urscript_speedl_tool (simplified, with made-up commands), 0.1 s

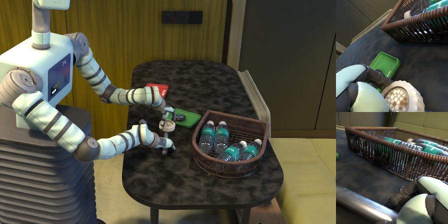R 16 1023 1552, 2 82 58, 100 0 -4, 19, tips 13 22 105, 16 53 105, 4 54 105. L 26 986 1699, 0 100 0, -68 0 -73, 66, tips 14 1 106, 18 -79 107, 3 -77 105. Base. Camera 1041, 1 48 88, 100 -3 0

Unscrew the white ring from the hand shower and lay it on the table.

right: speedl(in_tool([0.000, 0.000, 0.000, 0.00, 0.00, 0.00]), a=5)
right: rq_move(241)
right: set_thumb([0.000, 0.000, 0.000])
right: set_index([0.000, 0.000, 0.000])
right: set_middle([0.000, 0.000, 0.000])
left: speedl(in_tool([0.000, 0.000, 0.000, 0.00, 0.00, 0.00]), a=5)
left: rq_move(93)
left: set_thumb([0.000, 0.000, 0.000])
left: set_index([0.000, 0.000, 0.000])
left: set_middle([0.000, 0.000, 0.000])
set_base([0.000, 0.000, 0.00])
